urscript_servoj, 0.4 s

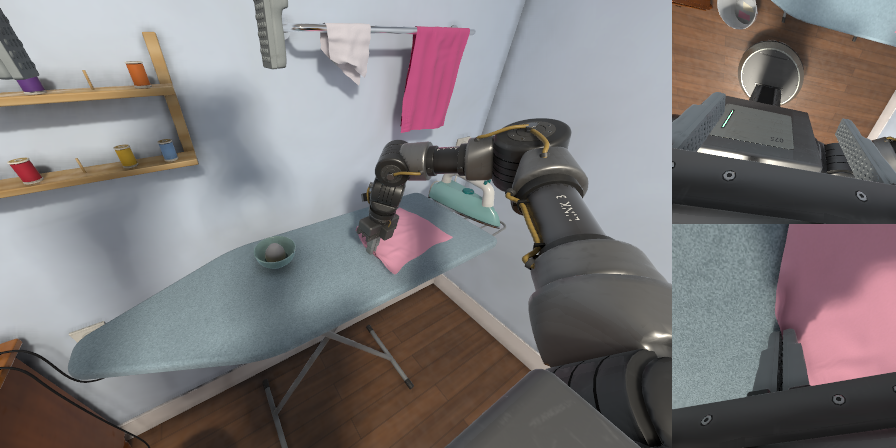R joints 108 48 -121 90 -66 10 -56, 573 -409 894, 12 5 -99, 14 -99 -4, 2. L joints 162 -4 -124 68 57 105 -69, 314 -39 1390, 0 0 -100, 0 -100 0, 110. Torso joints 678. Camera 126 -41 1391, 71 -39 -58, -48 -88 0
servoj([1.8930, 0.8445, -2.1094, 1.5769, -1.1475, 0.1724, -0.9763]) # right
rq_move(251) # right
servoj([2.8335, -0.0732, -2.1676, 1.1926, 0.9905, 1.8270, -1.2065]) # left
rq_move(0) # left
set_torso([0.678])

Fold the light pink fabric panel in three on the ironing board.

servoj([1.8698, 0.9273, -2.0708, 1.4075, -1.1027, 0.4494, -1.1446]) # right
rq_move(255) # right
